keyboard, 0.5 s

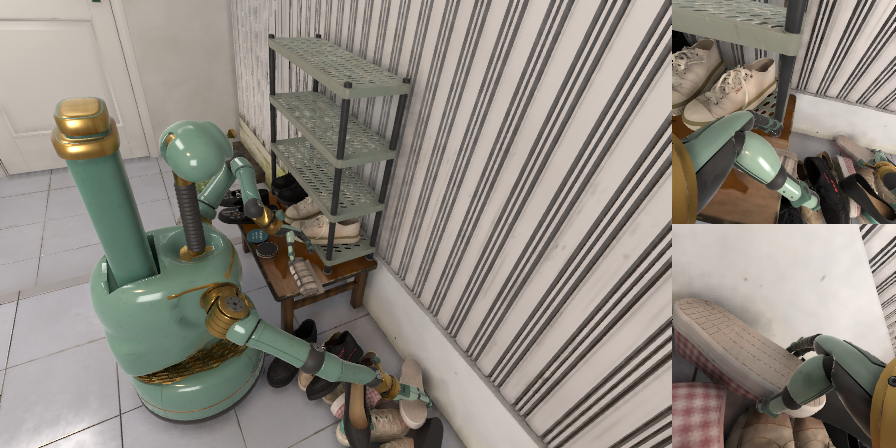R 324 1067 509, 25 97 5, 96 -24 -16, 76, tips 14 5 105, 18 93 101, 4 94 101. L -32 729 771, 49 66 -58, -51 -32 -80, 81, tips 13 13 102, 18 -92 103, 4 -92 104. Camera 1150, 6 62 79, 100 -9 0

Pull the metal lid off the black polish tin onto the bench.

R> a2 r15 w1 x16 thumb 0 6 0 index 0 -4 1 middle 0 -9 2 L> d1
